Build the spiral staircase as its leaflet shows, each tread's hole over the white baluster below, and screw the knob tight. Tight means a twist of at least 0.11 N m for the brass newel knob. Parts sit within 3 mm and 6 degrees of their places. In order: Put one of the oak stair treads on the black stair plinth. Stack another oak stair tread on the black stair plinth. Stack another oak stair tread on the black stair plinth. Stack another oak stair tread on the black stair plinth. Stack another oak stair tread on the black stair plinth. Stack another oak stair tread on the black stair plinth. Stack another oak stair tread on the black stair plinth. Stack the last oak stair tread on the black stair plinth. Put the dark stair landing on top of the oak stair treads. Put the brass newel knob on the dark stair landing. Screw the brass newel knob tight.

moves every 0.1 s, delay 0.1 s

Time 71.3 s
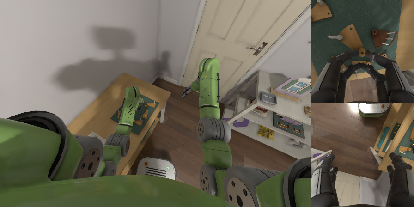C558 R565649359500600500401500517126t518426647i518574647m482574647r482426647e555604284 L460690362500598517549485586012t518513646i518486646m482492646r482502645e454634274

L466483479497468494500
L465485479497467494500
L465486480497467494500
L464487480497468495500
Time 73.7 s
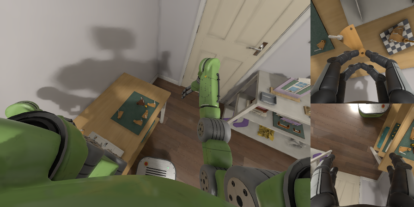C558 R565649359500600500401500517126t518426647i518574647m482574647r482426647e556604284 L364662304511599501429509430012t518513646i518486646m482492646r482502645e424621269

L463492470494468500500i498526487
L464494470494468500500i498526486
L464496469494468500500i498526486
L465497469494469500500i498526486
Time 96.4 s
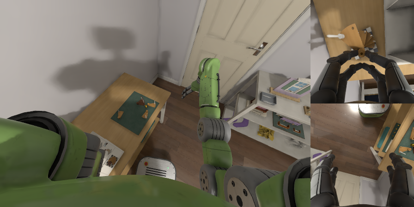C558 R565649359500600500401500517126t518426647i518574647m482574647r482426647e556604285 L335667265508599512577502437011t518512646i518484646m482495645r482505645e405626255

L501502499
L501501499
L501500499
hold
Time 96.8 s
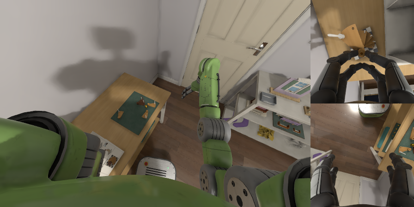C558 R566649359500600500401500517126t518426647i518574647m482574647r482426647e556604284 L336668265508599512577501437011t518512646i518484646m482495645r482505645e405626255

hold
hold
L501503500
L501508500
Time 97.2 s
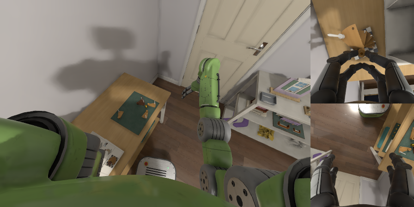C558 R566649359500600500401500517126t518426647i518574647m482574647r482426647e556604285 L336669265508599512577502437011t518512646i518484646m482495645r482505645e405627255

L501511499
L501512499501501500500
L501512499
L501512499
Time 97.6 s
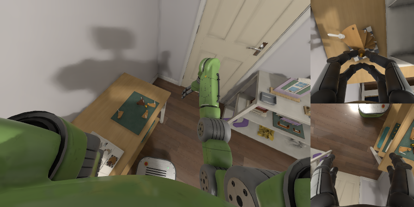C558 R566649359500600500401500517126t518426647i518574647m482574647r482426647e556604285 L336674265508599512577502436011t518512646i518484646m482495645r482505645e406628255

L501510499
L501508499
L501506499
L501505499
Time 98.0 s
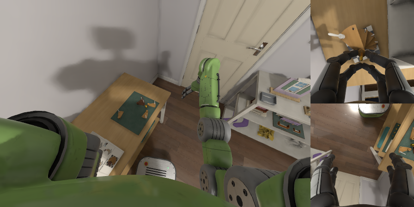C558 R566649359500600500401500517126t518426647i518574647m482574647r482426647e556604285 L336678265508599512577502436011t518512646i518484646m482495645r482505645e406630255

L501505500500502501500
L501505500500504501500
L501506500500504501500
L500506500501503501500
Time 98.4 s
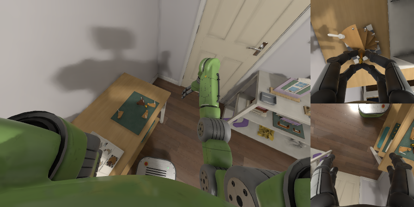C558 R566649359500600500401500517126t518426647i518574647m482574647r482426647e556604285 L336681265508599512574502433011t518512646i518484646m482495645r482505645e407631256

hold
L501501499500501500500
hold
hold
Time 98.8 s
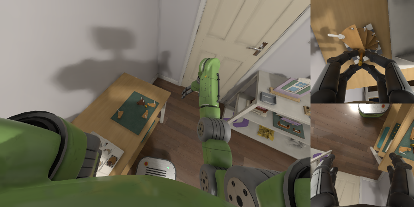C558 R566649359500600500401500517126t518426647i518574647m482574647r482426647e556604285 L335682265508599512573503431011t518512646i518485646m482495645r482505645e407631256

L502505499500495500500
L502511498499490499500
L502513498499490499500
L502511498500493499500
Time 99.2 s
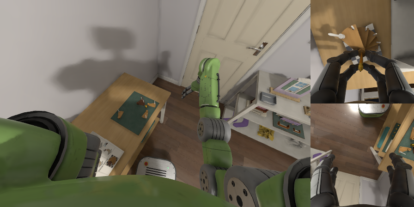C558 R566649359500600500401500517126t518426647i518574647m482574647r482426647e556604285 L336686265508599512579501439011t518512646i518485646m482495645r482505645e408632256

L501508498
L501507498500499500500t501486494i500520492m500519490r500481490
Lt500495498i500507498m500507497r500493497
Lt500501500i500499500m500499500r500501500
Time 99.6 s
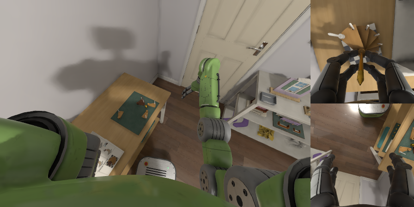C558 R566649359500600500401500517126t518426647i518574647m482574647r482426647e556604285 L336689265508599512581501442012t518512646i518484646m482495646r482505645e408633255

Lt500501500m500499500r500501500
Lt500502500i500499500m500499500r500502500
Lt500502500i500498500m500498500r500502500
Lt500506500i500494500m500493500r500507500
Lt500508500i500491500m500487500r500512500
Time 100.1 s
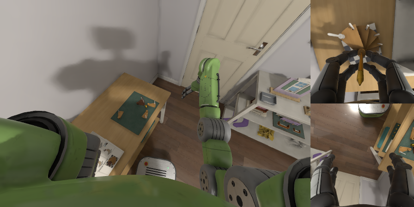C558 R566649359500600500401500517126t518426647i518574647m482574647r482426647e556604285 L336689265508599512581501442016t518515646i518482646m482493646r482508646e408633255

Lt500506500i500490500
Lt500502500m500491500r500508500
Li500499500r500504500
Li500504501r500502501
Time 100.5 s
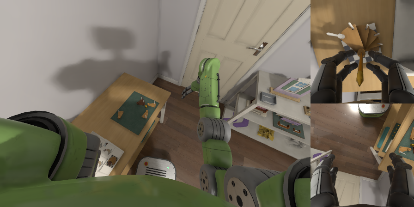C558 R566649359500600500401500517126t518426647i518574647m482574647r482426647e556604285 L336689265508599512581501442033t518522646i518472646m482480646r482520646e408633255

Li500506501
Li500505500
hold
hold
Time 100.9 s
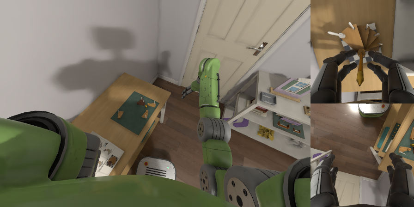C558 R566649359500600500401500517126t518426647i518574647m482574647r482426647e556604285 L336689265508599512581501442028t518521646i518477647m482479646r482521647e408633255

hold
L501484499
L501469499
L501458499
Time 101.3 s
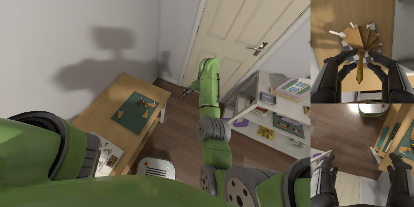C558 R566649359500600500401500517126t518426647i518574647m482574647r482426647e556604285 L336685265508599512581501442027t518521646i518478646m482479646r482521647e408632255

L502452500
L502449504500504500500
L504452510501510501500
L509465521501519502500
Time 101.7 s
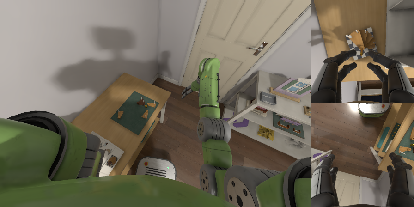C558 R566649359500600500401500517126t518426647i518574647m482574647r482426647e556604285 L336665266507599512579502438027t518521646i518478646m482479646r482521647e406624256

L513479531501527503500
L515491536501532503500
L515498537501532503500
L516502537501532504500
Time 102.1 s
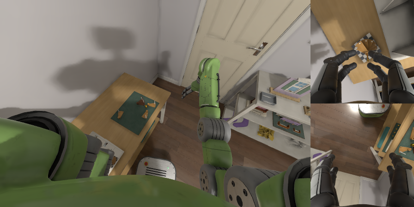C558 R565649359500600500401500517126t518426647i518574647m482574647r482426647e556604285 L342657279507599510548506412027t518521646i518478646m482479646r482521647e410619262

L517502535501532504500
L519502532501532503500
L522503531501532503500
L525504529501532503500
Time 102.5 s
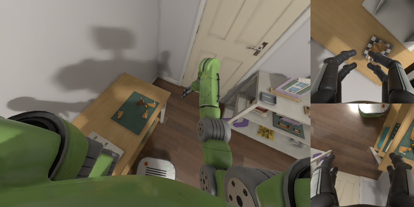C558 R566649359500600500401500517126t518426647i518574647m482574647r482426647e556604284 L349658295506600508501508400027t518521646i518478646m482479646r482521647e416621267

L526505526501531503500
L527505524501531503500
L529506522500532503500
L530506521500532503500
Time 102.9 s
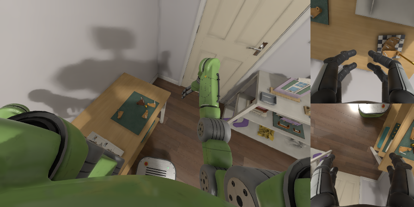C558 R565649359500600500401500517126t518426647i518574647m482574647r482426647e556604284 L358661305504600507460508408027t518521646i518478646m482479646r482521647e422622269

L531506521500532502500
L532507521500532501500
L531507521500532502500
L532507520500532502500
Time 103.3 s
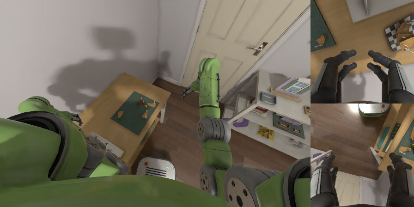C558 R565649359500600500401500517126t518426647i518574647m482574647r482426647e556604284 L373664316503600504418505443027t518521646i518478646m482479646r482521647e432624270

L532506520500532501500
L532506519500531501500
L533507519500531501500
L532507517500532501500
